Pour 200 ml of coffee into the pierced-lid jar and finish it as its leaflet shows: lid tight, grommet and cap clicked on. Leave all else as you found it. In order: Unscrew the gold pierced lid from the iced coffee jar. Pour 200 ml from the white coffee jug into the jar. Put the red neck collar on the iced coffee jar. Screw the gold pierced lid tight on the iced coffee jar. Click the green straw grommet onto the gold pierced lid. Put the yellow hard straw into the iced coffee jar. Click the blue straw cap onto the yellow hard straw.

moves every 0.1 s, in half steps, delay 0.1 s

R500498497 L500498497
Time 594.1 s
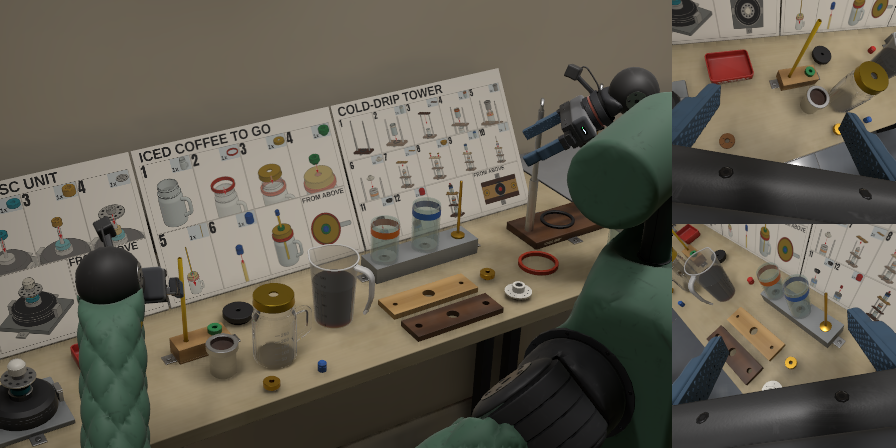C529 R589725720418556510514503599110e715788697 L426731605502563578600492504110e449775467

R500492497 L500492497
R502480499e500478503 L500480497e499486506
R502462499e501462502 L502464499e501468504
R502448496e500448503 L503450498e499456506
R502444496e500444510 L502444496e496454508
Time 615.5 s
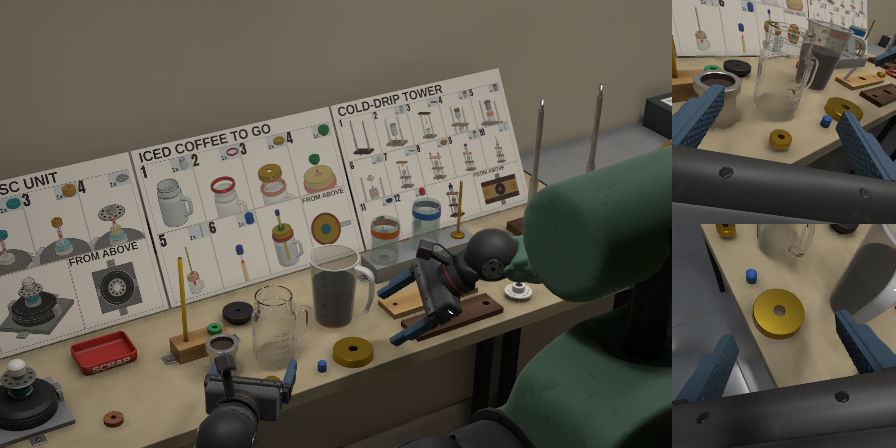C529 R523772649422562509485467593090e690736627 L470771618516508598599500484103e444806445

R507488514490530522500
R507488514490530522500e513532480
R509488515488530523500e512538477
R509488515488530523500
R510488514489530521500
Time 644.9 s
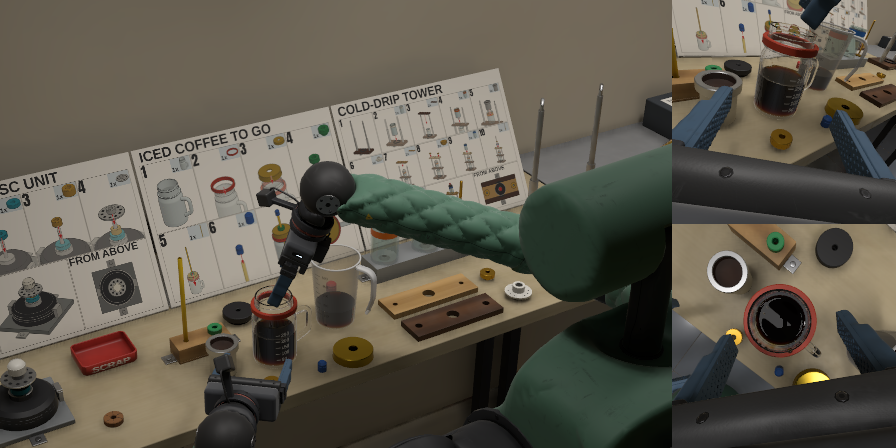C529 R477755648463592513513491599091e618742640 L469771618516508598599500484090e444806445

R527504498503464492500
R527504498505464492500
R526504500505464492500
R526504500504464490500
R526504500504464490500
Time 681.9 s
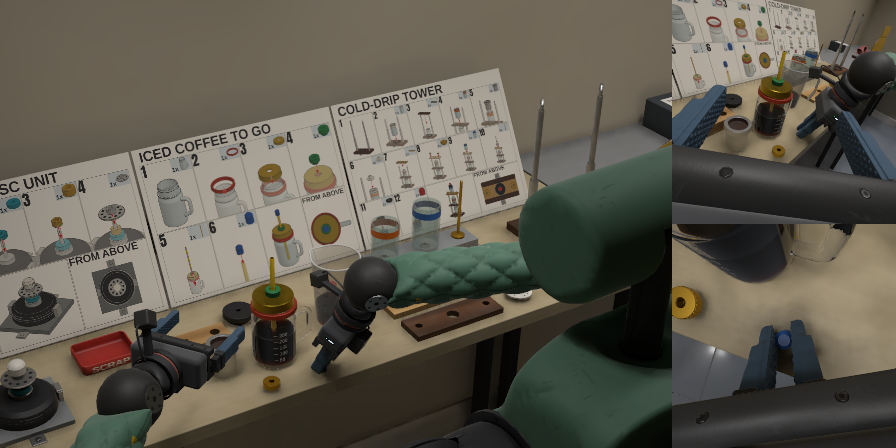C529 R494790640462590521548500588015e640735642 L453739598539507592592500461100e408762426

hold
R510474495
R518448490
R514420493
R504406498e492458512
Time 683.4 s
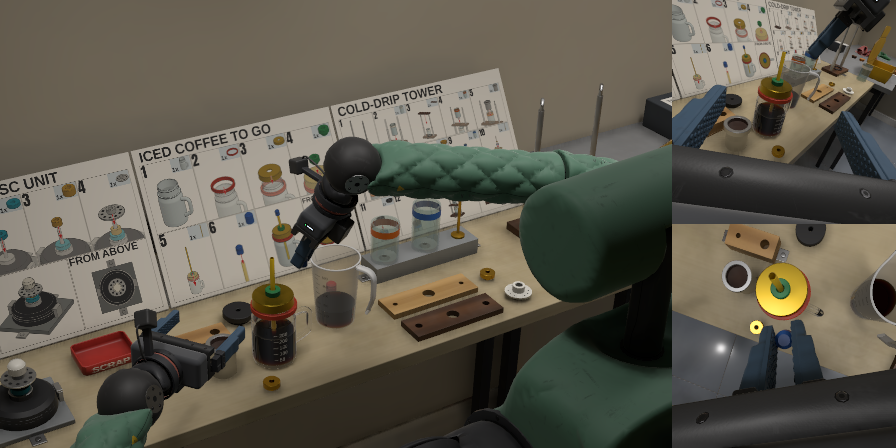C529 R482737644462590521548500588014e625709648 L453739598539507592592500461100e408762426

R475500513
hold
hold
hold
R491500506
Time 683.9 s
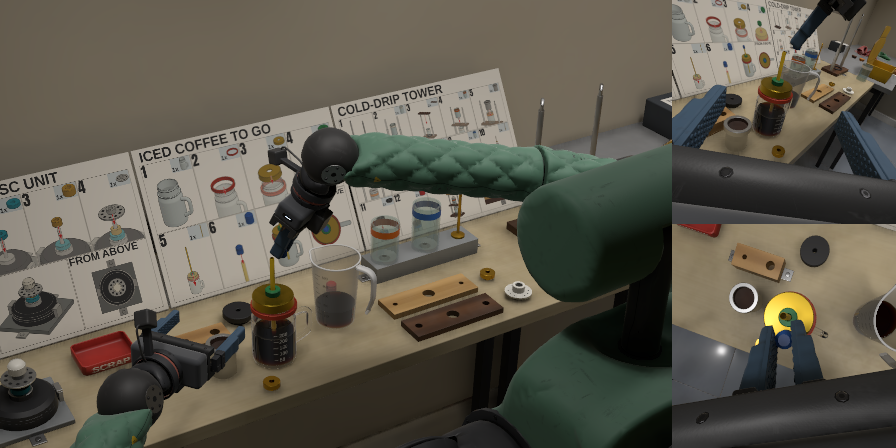C529 R478737646462590521548500588014e622709648 L453739598539507592592500461100e408762426

R480502513
R480502513
R487502509
R498502503
R503504499
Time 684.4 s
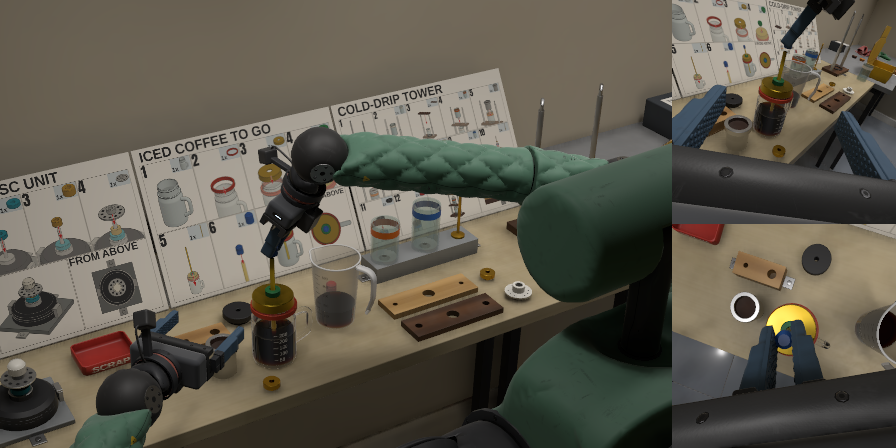C529 R473738649462590521548500588014e618710647 L453740598539507592592499461100e408762426

R503508499
R503514499
R503518499
R503520499
R503518499
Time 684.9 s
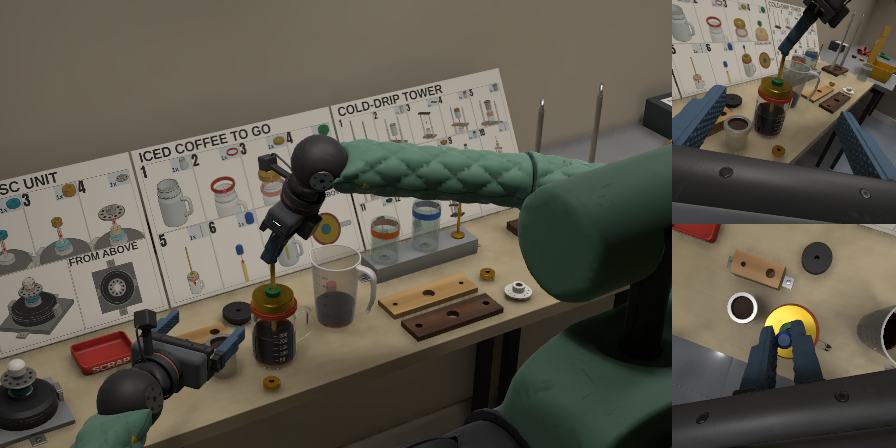C529 R473742649462590521548500588014e619712647 L453739598539507592592500461100e408762426

R503520499
R503520499500500500500
R503518499
R502504501
R502490501
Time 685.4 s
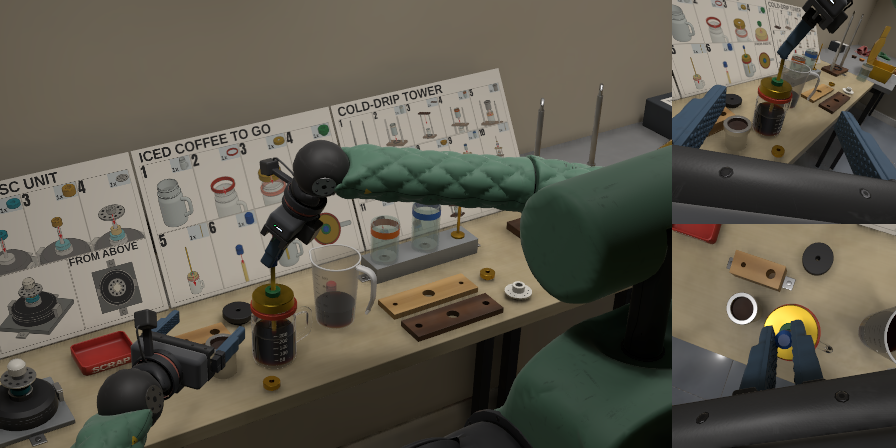C529 R473743649461589522548500588014e619713647 L453739598539507592592500461100e408762426

R503472499
R504458498
R505466496
hold
R503498499
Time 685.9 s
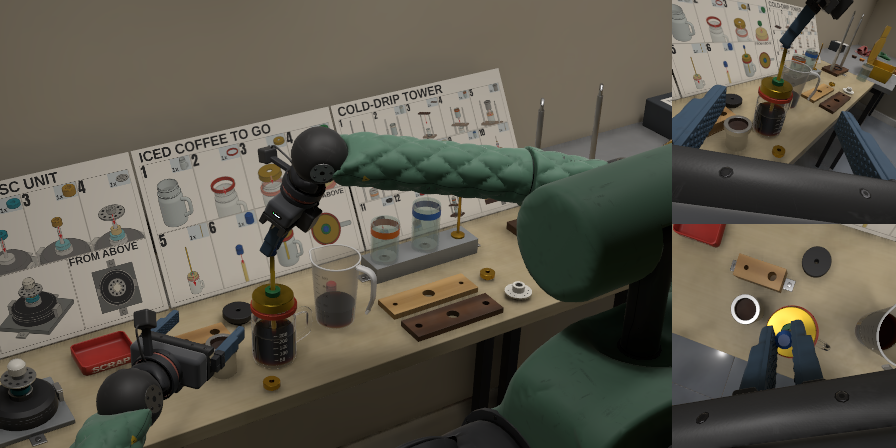C529 R473737649462590521548500588014e618710647 L453739598539507592592500461100e408762426

hold
hold
hold
R504510498
R503524499
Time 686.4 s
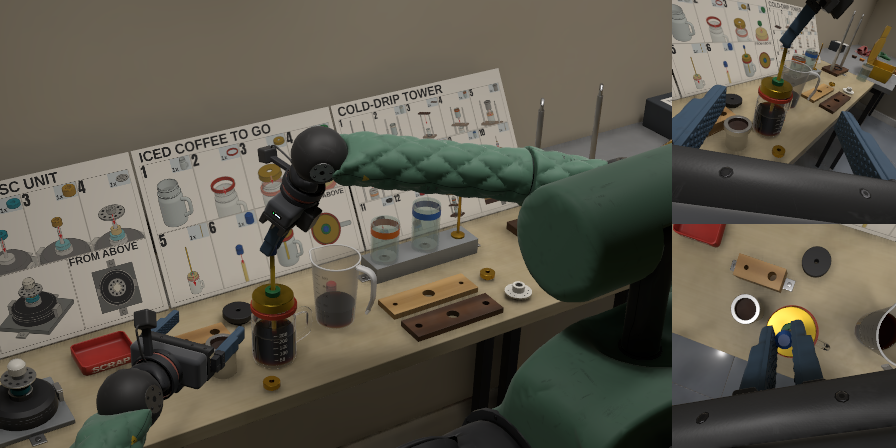C529 R473737649462590521548500588014e618710647 L453739598539507592592500461100e408762426

R503528499
R503518499
hold
hold
R503500499
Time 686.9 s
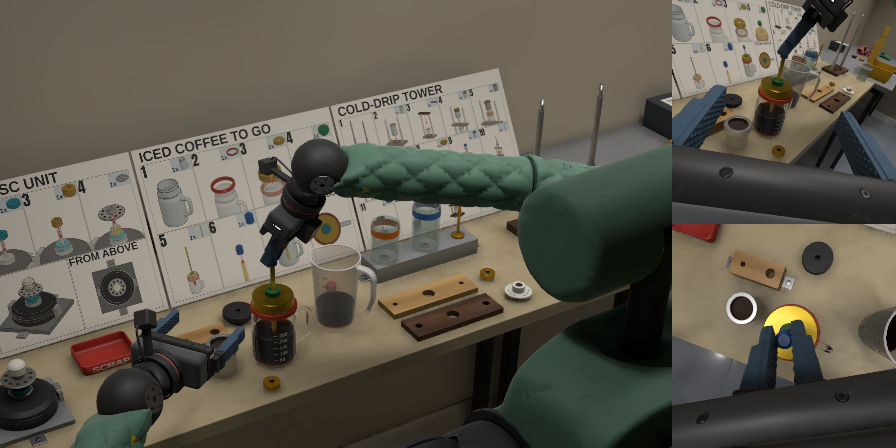C529 R473743649462590521548500588014e619713647 L453739598539507592592500461100e408762426

hold
R503500499500500500531
hold
hold
hold
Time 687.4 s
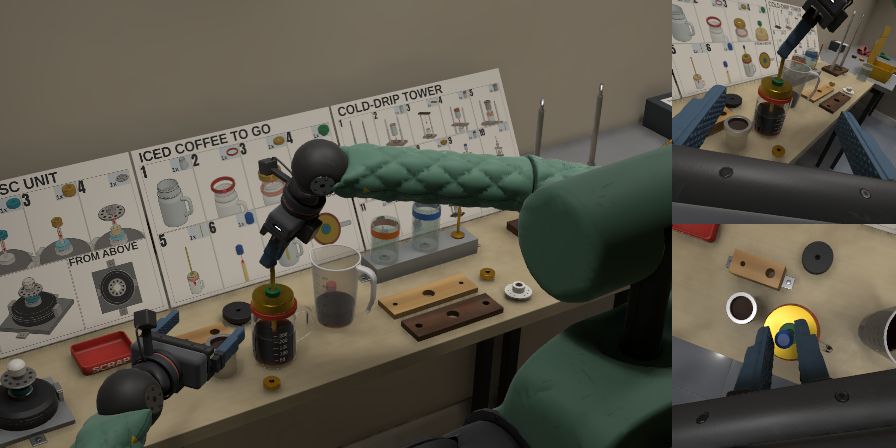C529 R473743649462590521548500588032e619713647 L453739598539507592592500461100e408762426

hold
hold
R507494497
R525484487e511490502
R547472475e531490503
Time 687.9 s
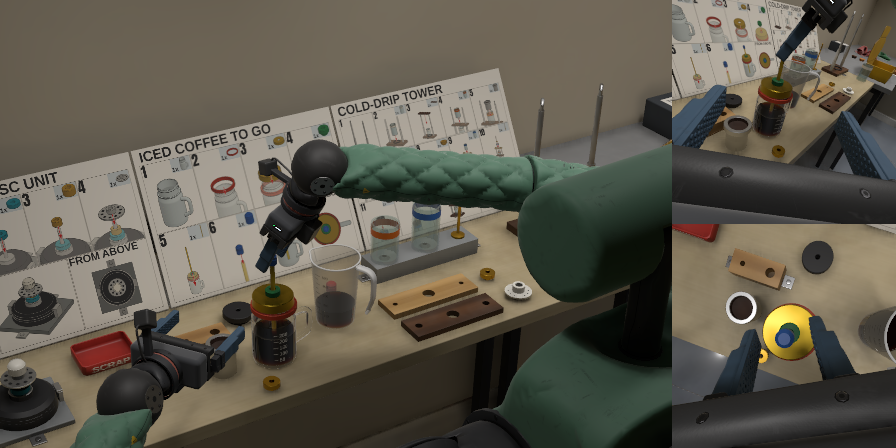C529 R474743648462590521548500588045e621712647 L453739598539507592592500461100e408762426

R569460463503500507500e556496502
R583456456507500512500e575498501
R589456453507500514500e587498498
R584460454507500514500e581500495
R570466461506500513500
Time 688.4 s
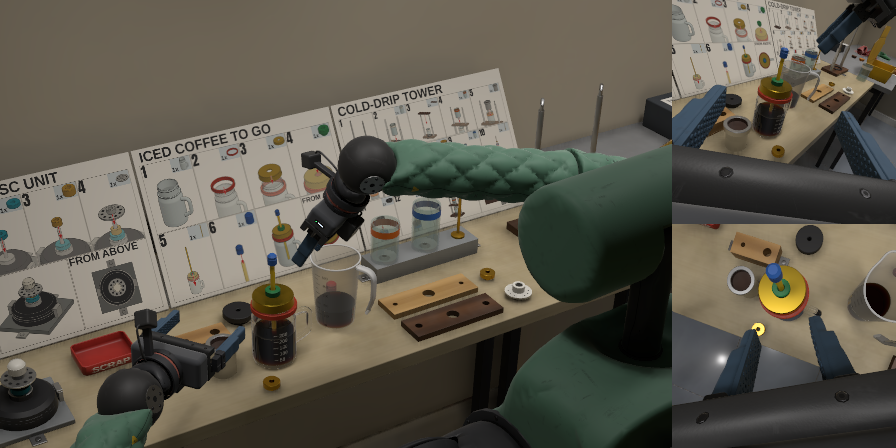C529 R493733638454585526548500587045e642710647 L453739598539507592592500461100e408762426

R552474471504500509500
R530488483
hold
R503498499500500500500
hold
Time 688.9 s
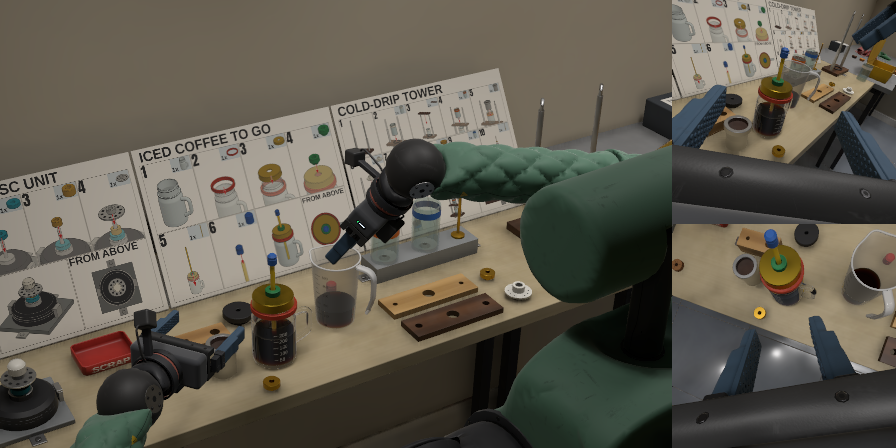C529 R502729633450582528549500587045e649709646 L453739598539507592592500461100e408762426

hold
hold
hold
hold
hold
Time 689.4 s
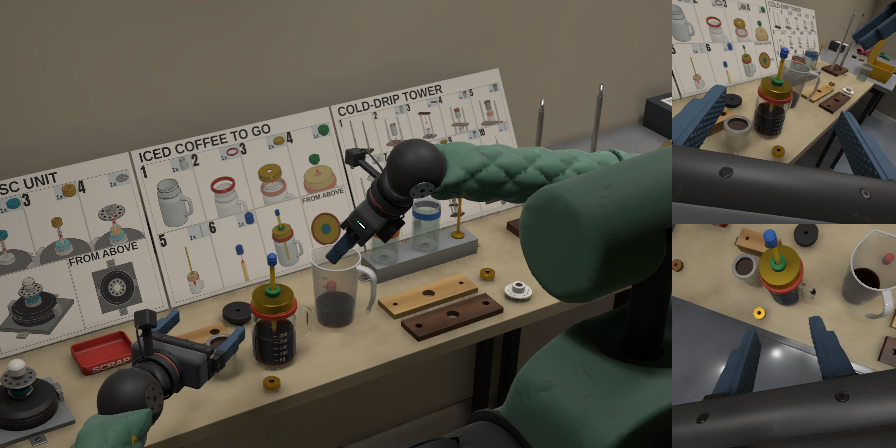C529 R502729633450582528549500587045e649709646 L453739598539507592592500461100e408762426

hold
hold
hold
hold
hold
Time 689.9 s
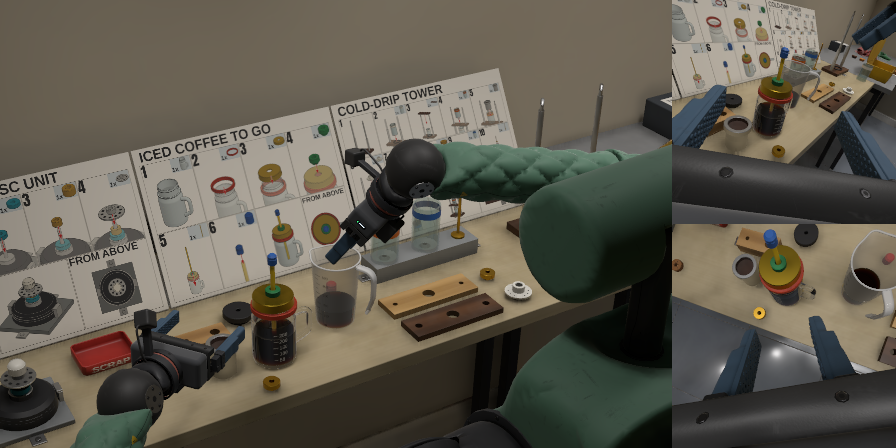C529 R502729633450582528549500587045e649709646 L453739598539507592592500461100e408762426

hold
hold
hold
